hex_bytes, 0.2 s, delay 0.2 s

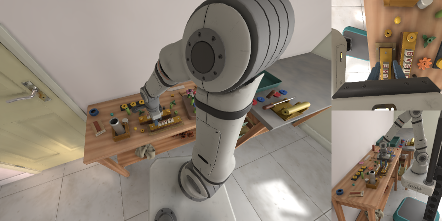R -64 562 360, 1 100 1, -43 0 90, 36. Base. Camera 647, 0 79 61, 100 0 0

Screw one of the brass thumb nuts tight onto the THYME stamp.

95C85A87680680E77BABB800800800
